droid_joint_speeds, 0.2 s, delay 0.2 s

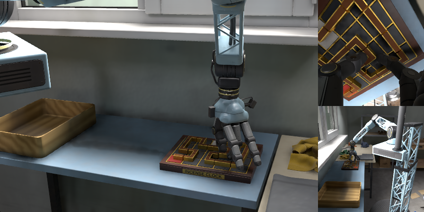R joints 38 75 46 99 104 -44 -36, 713 -52 55, 0 2 -100, -11 -99 -2, 18, tips 0 -20 175, 30 117 164, 0 21 178, -30 117 163. Torso joints 692. Camera -61 -992 624, 47 82 -33, 86 -51 -3

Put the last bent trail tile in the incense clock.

[0.00, 0.02, -0.01, -0.02, -0.01, 0.00, -0.01, 0.98, 0.000, 0.000, 0.000, 0.000, -0.011, 0.006, 0.000, 0.000, 0.000, 0.000, -0.023, 0.015, 0.000]
